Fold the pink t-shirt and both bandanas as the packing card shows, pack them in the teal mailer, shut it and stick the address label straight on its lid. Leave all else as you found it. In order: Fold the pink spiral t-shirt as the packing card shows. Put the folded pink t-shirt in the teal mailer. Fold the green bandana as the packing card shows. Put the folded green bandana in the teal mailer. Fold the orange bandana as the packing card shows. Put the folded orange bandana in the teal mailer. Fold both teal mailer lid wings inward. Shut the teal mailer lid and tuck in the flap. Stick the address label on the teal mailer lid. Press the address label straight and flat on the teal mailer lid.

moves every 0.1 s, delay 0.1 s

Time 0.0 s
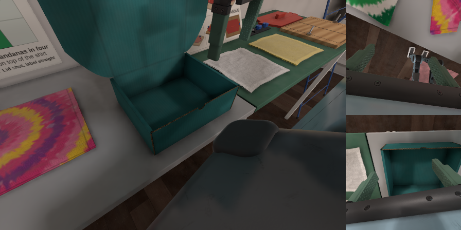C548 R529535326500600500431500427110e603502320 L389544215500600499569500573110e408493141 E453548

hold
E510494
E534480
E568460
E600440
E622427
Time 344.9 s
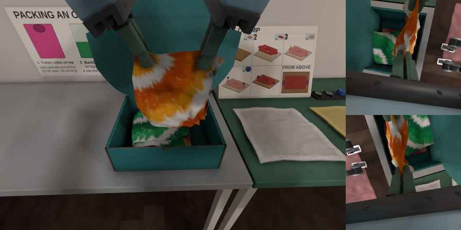C538 R514525317477595520500480598003e590504278 L490526317540590519499521402003e407515281 E500538

hold
hold
R497502509501500500500 L496502509501500500500
R494504519502499500500 L493504519503499500500
R491507528504499500500 L490507528503499500500
R490508534505499500500 L488508532504499501500
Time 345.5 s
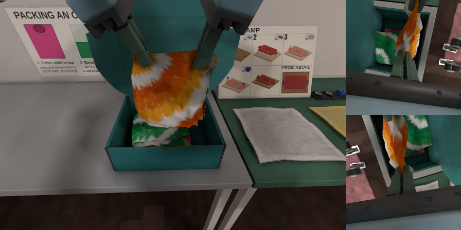C538 R512526323477595521499478597003e587506280 L488527323540589522500524403003e407517282 E500538

R489508537505499500500 L488509535505498501500
R489509538506499500500 L487509537506498501500e500506502
R490511536506499500500 L487510535506498500500e498506501
R491511532506499500500 L489511531506499500500e498506501
R493512525506500500500 L491513524506499501500
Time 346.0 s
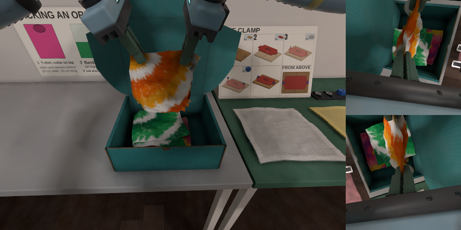C538 R506531342476593529497469595003e576510285 L482532341539587530502532405003e407521283 E500538

R496512517506500500500 L494514516505499501500
R499516509506500500500 L497516508505499500500
R500519503506500500500 L499519503505500500500
R501522500505500500500 L499523500505500501500
R501524498505500500500 L499524499505500501500
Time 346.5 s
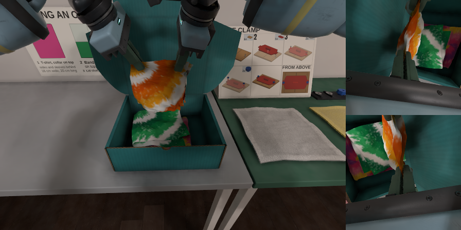C538 R504540348477589539497459591003e579514286 L480540347538584539503541409003e403527283 E500538

R501526495504500500500 L500525495504500500500
R501525491504500501500e515506499 L500526491504500500500
R501524486504500501500 L500526486504500501500
R502524481503500500500 L500525482503500501500
R502524479502500500500 L500524480502499500500e484510492
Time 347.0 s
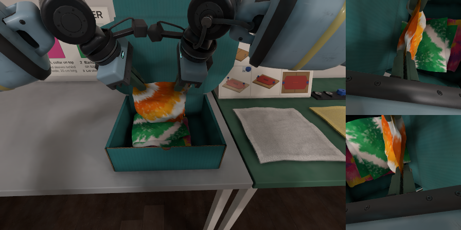C538 R504553344476586546497452588003e586518286 L480554343538581545502548412003e395534280 E500538

R501522480502500500500 L500523480502500500500e486506492
R501521480502500500500 L500522479502500500500e488507493
R502521479502500500500 L500521479
R502520479 L500521480501500501500
R502519479501500500500 L500520480501500501500
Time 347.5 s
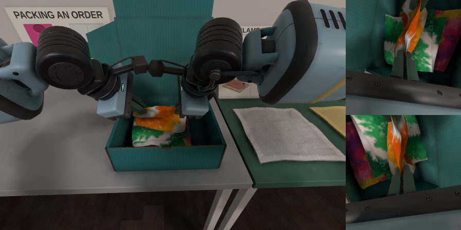C538 R505565333476584549497449586003e592522285 L480566332538579548503551414003e389539277 E500538

R501518480501500500500 L500519480501500500500
R501516481501500500500 L499516481501500500500
R501513484501500500500 L500514484
R502510488 L500511488
R502506493 L500506493
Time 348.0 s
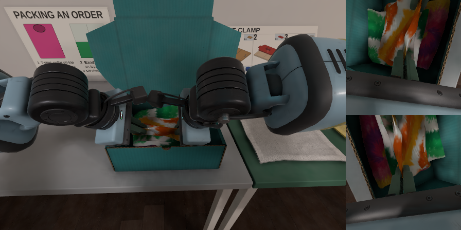C538 R505573324476583551497447585003e594525285 L481574323538578549502553415003e386543275 E500538

hold
hold
hold
R500500500500500500510 L499501500501499500510
R500500500500500500506 L499501500501499500506
R500500500 L500501499500500501500
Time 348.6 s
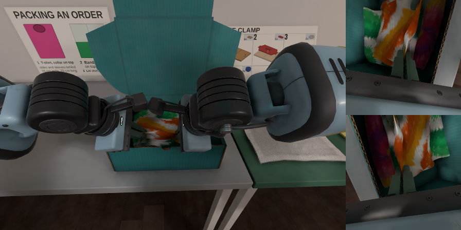C538 R505575323476583551497447585011e594525285 L480575322538578550503553415013e386543274 E500538

hold
hold
L500500500
R500500500
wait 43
R500500500500500500508 L500500500500500500508
R500501501
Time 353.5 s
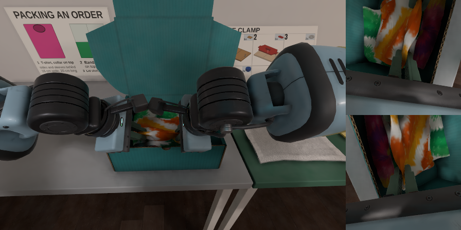C538 R505575323476583551497447585008e594525285 L480575322537578550502553415012e386543275 E500538

R500501501500500500515 L500501501500500500512
hold
hold
hold
R501498498 L499497498
R502493495 L498493495
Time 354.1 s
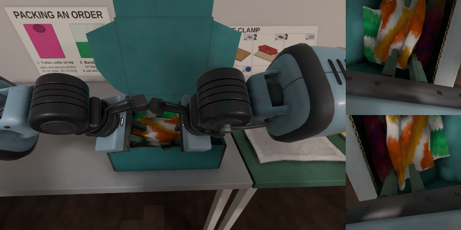C538 R505575323476583551497447585023e594525285 L480575322537578550502553415024e386543275 E500538

R504486491499500500504 L497486490499500500504
R506479488e506486493 L495479486498500499500
R508475487498500500503e507483491 L493474486498500500500
R508474489 L492474489498500500500
R509475494498500500500 L492474494498500500500e495484494
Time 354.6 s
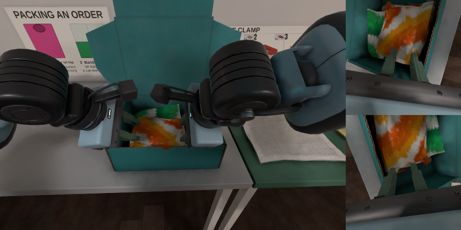C538 R508563317476584549497449586030e598518282 L477564316537579548503551414028e383537272 E500538

R511476499497500500500 L491476499497500499500
R513476504497500501500 L490476504496499499503
R514475508497500502500 L488475507496499499500
R516474511496501503500 L486474510496499499500
R518473512495501504500 L484474512495499499500
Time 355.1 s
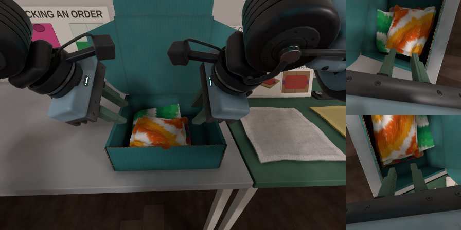C538 R515549319473586544499454589030e604515277 L471550318538582543505545411031e382531269 E500538

R519473514495500505500e513497491 L484473513494499499500
R520473516495500505500 L484473514494499499500
R521473517495501506500 L483472516494498499500
R521474517495501506500 L482474517494498498500
R521474518495501506500 L482475517494498498500
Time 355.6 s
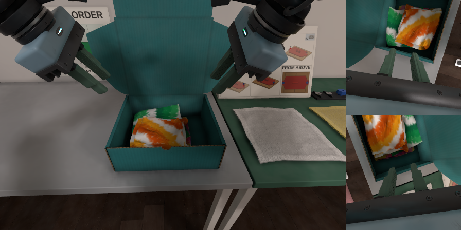C538 R526535327464586536504463593030e609515274 L462536326540585534508534406031e384527270 E500538

R520475518495501505500 L483475516495498499500
R519477517495500505500 L483476516495498499500e509487503
R517478516496500505500 L485478515495499499500e510486503
R516480515496501505500 L486481514495499499500
R514482513496501504500 L488483513496498499500
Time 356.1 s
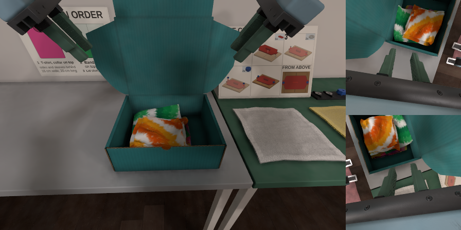C538 R536522336456585528508472596030e608514274 L453524334541587526511524404031e389520272 E500538

R512485511497501504500 L489485511496498499500
R510488508498500503500 L491488508
R507492506499500502500 L494492505499499500500
hold
L500499501500500500500
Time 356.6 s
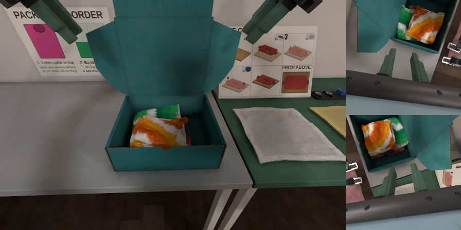C538 R541517340452584525509476597030e606513275 L449518338541588524513520403031e393517274 E500538

L500500500
hold
E500493
E500473
E500451
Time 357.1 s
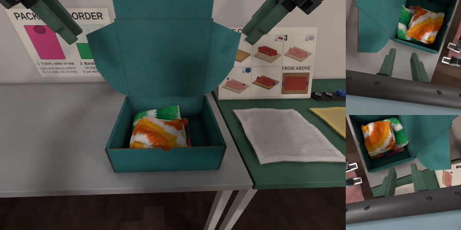C536 R541518339452584525509476597030e606514275 L449519337541588524513520403031e393518274 E500536

E500442
E500456
hold
hold
hold
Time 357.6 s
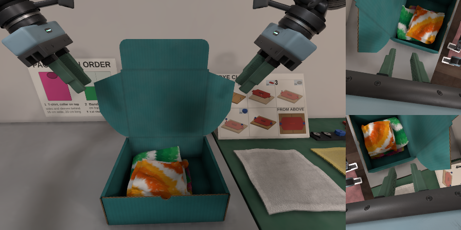C525 R541523338452584525509476597030e606519274 L449524336541588524513520403031e393523272 E500524

hold
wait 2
R506499503499500500513 L494499503499500498512
R512498506499500501525 L487498505498500497524
R516497509499500502500 L482498507498501496500
R519496511498499503520 L480498508498501495517
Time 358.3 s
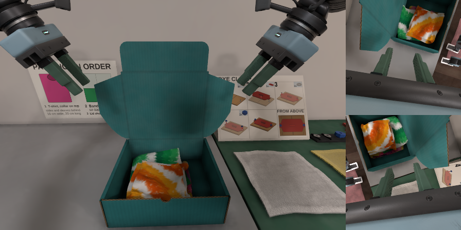C524 R544522340451584524510477597054e606519274 L446523338544587522513518403055e392523272 E500524

R519496513498499503500 L479498509498500494500
R518497514499499503512 L480498510498501494513
R514498514499499502500 L485498511499501495500
R510498515498498502507 L491499513500502497507
R504500518498496501500 L496500515501504498500
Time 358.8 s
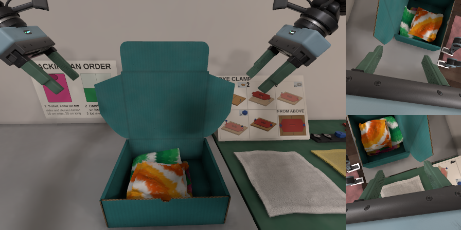C524 R553520347446582521508481598086e601519276 L436522343553583519513514402087e394524274 E500524

R500502519499494501508 L500501517502505498508
R497503517500493501500 L502502516503505499500
R497502513500494501500 L502502513503505500500
R497504509499496500500 L503503511502504500500
R495507507 L505508508
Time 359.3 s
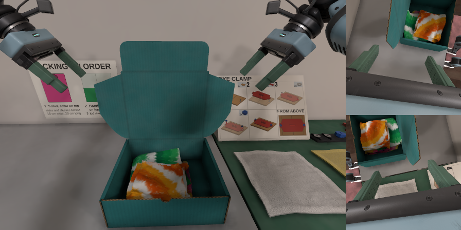C524 R553521355442580513498482598095e582515282 L436523351557581516504517402095e404521278 E500524

R491512505 L508513506
R488517504501500500500 L511517505
R487520503 L515519504e493510502
R486521503 L516521503
R485520502 L514520502
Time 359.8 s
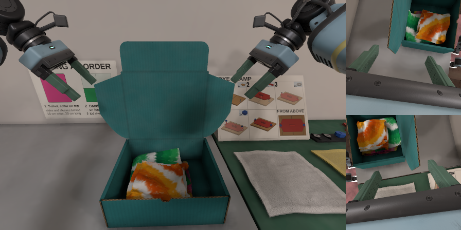C524 R547529358442581513497482598095e586522284 L442531354557581516503517402095e402526279 E500524

R488517501 L511517502
R492512500 L508512502
R496506500 L505506501
hold
hold
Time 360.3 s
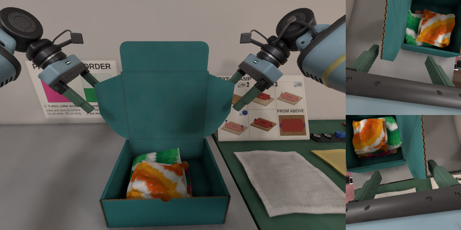C524 R542536358442581513497483598095e589525284 L447538355557581516503517402095e401530280 E500524

hold
R500500500500500500496 L500500500500500500496
hold
R501500500500501500496 L499500499500499500496
R501500499
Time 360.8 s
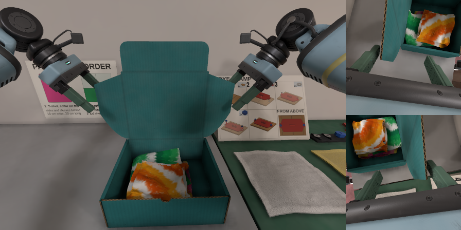C524 R542536358442581513498483598087e589525284 L447538355557581516504517402088e400530280 E500524

R500500499500502500496 L500500499500499500496
L501500499500498499500
R500500499500502501496 L500500499500498499496
L499500499500498500500
R501500499500502500496 L500500499500498500496
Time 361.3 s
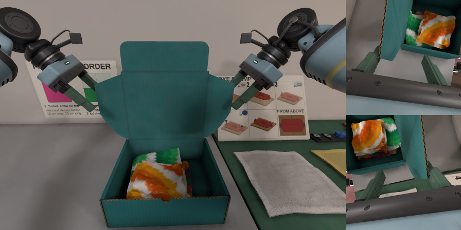C524 R542536358442580515501483598079e592526283 L447538354557580518507517402080e398531279 E500524

R500500499500502500500
R500500499500502500496 L500501499500499499496
R500501499500502501500 L501500499500498499500
R500501499500502501496 L500500499500497500496
R500500499500502500500 L500500499500498500500
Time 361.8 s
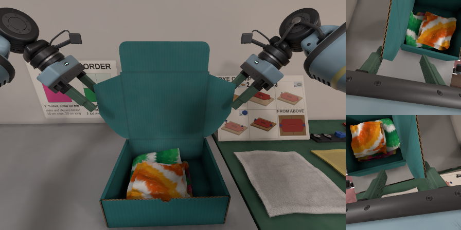C524 R542536357442580517505483598067e594527283 L447538354557580521511517402068e397532278 E500524

R499500498500502500496 L500500498500498500496
R500500498500502501500 L500500498500498499500
R500500499500502501496 L500500499500498499496
R500500500
R500500499500501500496 L500500500500499500496
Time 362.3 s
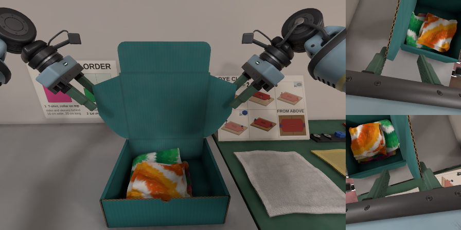C524 R542536357442579519508483598059e596527282 L447538353557579522514517403060e395533277 E500524

L500500499
R500500500500501500496e501496499 L500500499500499500496
hold
R500500500500500500496 L500500500500500500496
hold
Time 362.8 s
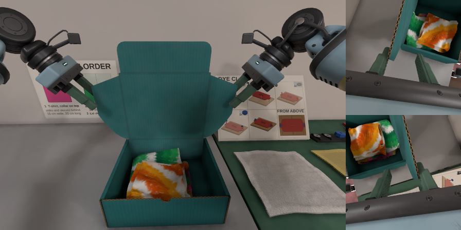C524 R542536357443580519509483598047e597526281 L447538353556579523516517403048e394533277 E500524

R500500500500500500496 L501500500500500500496
hold
R500500500500500500496 L500500500500500500496
hold
R500500499500500500496 L500500500500500500496
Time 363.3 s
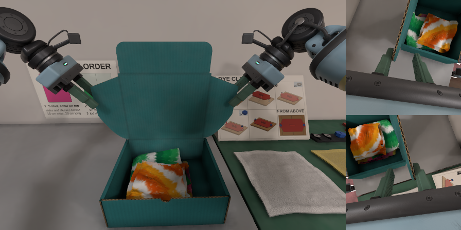C524 R542536357443579519509483598039e597526281 L447538353556579523516517403041e394533277 E500524

hold
R500500500500500500496 L500500500500500500496
hold
R500500500500500500496 L500500500500500500496
hold
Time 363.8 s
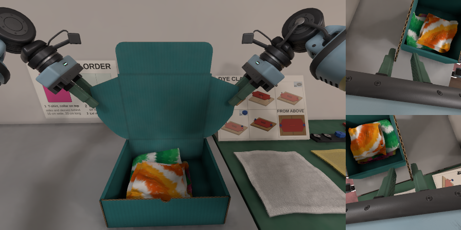C524 R542536357443580519509483598027e597527281 L447538353556579523516517403029e394533277 E500524

R500500500500500500496 L500500499500500500496
hold
R500500500500500500496 L500500500500500500496
hold
R500500500500500500496 L500500500500500500496
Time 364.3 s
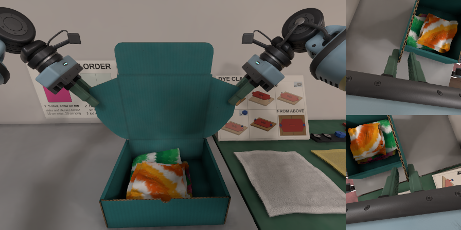C524 R542536357443580519509483598020e597527281 L447538353556579523516517403021e394533277 E500524

hold
R500500500500500500496 L500500500500500500496
hold
R500500500500500500497 L500500500500500500497
hold
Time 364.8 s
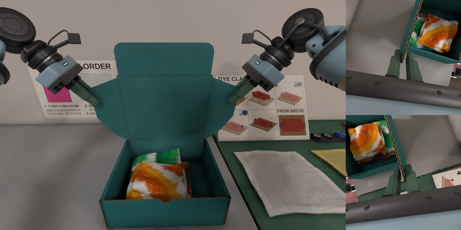C524 R542536357443580519509483598008e597527281 L447538353556579523516517403010e394533277 E500524

R500500500500500500497 L500500500500500500497
hold
L500500500500500500497
R500499500
R500499500500500500497
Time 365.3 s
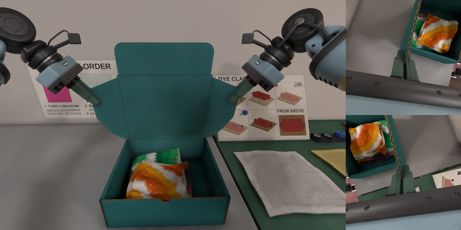C524 R542536357443580519509483598003e597526281 L447538353556579523515517403003e395533277 E500524

hold
R500500500
R500500500501500500506 L500500500500500500506
hold
R500500498501503500500 L500500498500497500500
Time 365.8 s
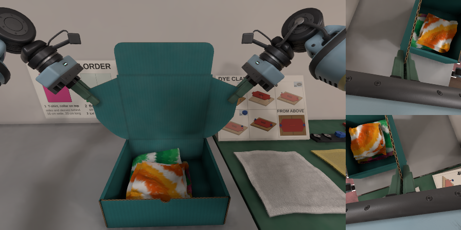C524 R542536357442580519509483598002e597526281 L447538353556579523515517403003e395533277 E500524

R499500496500507501500 L501500496500493499500
R499500494500510502500 L501501494500490498500
R499501493501512502500 L502501493501488498500
R498501493501513502500 L503501493501487498500
R497501492501514503500 L503501493500487498500e486499489
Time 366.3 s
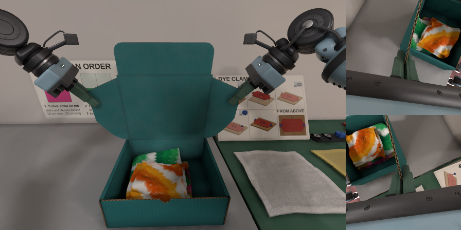C524 R542536354444578530527483595002e606528277 L447538350554577534533517407003e387535273 E500524

R496501492500514503500 L503502492500486497500
R496501491501515503500 L504502491500484497500
R495501491501516503500 L505501491501484497500
R495501491501516503500 L506501491501484497500
R494501491501516503500 L506502492501484497500
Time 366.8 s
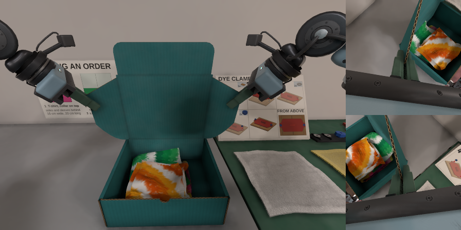C524 R540537349451574546554485583002e614527272 L450539345546574549559516421003e380536267 E500524

R493502491501517503500 L507502492501483497500
R493502491502517503500e505490492 L508503492501483497500
R492502491502517503500 L508503492501483497500
R491502491502517504500 L508503492501483497500
R491503491502517504500 L509503492501482497500
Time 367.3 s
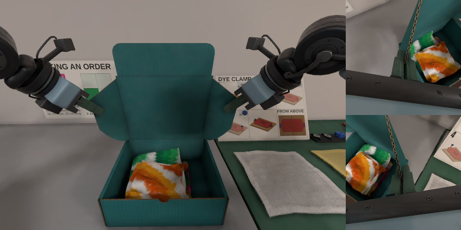C524 R536539344464570562579487560002e616524268 L453541341532570564582513444003e379535265 E500524

R491503492502516504500 L509503493502483496500
R490503492503516504500 L509503493502483496500
R489503493503516504500e489499508 L510503494502483496500e509491507
R489502494503516504500e487501511 L510503494503484496500
R490502495503515504500e486498510 L510503495503485496500
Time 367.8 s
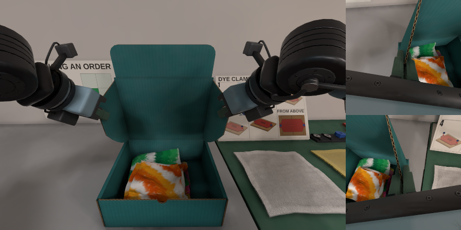C524 R532540340481565574594492532002e611522271 L458542337515564575596508474003e382531267 E500524

R490503495503515504500 L510503496503485496500
R490503495502514505500 L510503496502486496500
R491503496502513504500 L509503497502486496500
R491502497503513504500 L509503497503487496500
R491502497503512504500 L509503498503488497500
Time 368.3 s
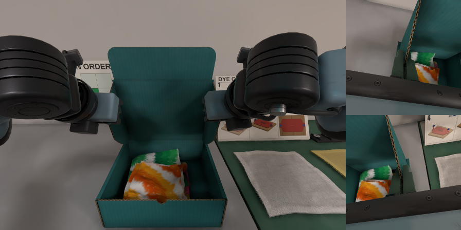C524 R527542338497560580600499505002e603519275 L463544335498560580600500502003e390529273 E500524

R492502497502511504500 L508502498502490497500
R493502498502509504500 L507502499502491497500
R494502499502506502500 L505502499502493498500
R496501500501503501500
Re498496499
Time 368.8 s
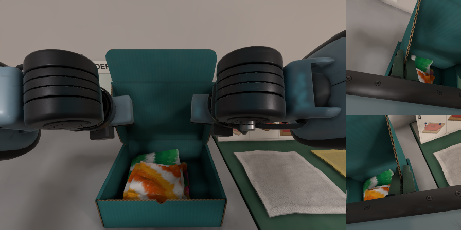C524 R525543337506557582599505489002e597518278 L465545334489557581598495517003e396528277 E500524

R499500500500499500500
hold
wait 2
R499500502 L501500502 B499500500
R499500504 L501500504 B497500500
R499500507 L501500507 B494500500
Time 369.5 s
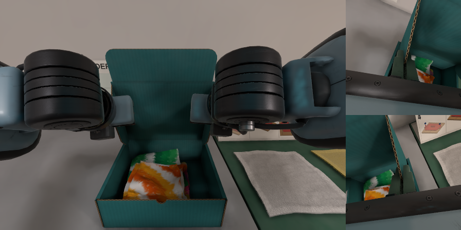C524 R525543337506557582599505489002e597517277 L465545334489558581598495517003e397528277 E500524

R499500509 L501500509 B491500500
R499500511 L501500511e502499501 B489500500
R498500513 L501500513e503498501 B488500500
R498500514 L501500514 B486500500
R499500515 L501500515 B485500500
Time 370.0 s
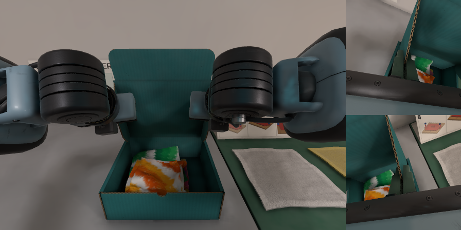C524 R525543342506557582599505489002e595518278 L465545340489557581598495517003e398528277 E500524

R499500515 L501500515 B485500500
R499500514 L501500514 B487500500
R499501513 L501501513 B488500500
R499501511 L501501512 B490500500
R499500509 L501500509 B492500500
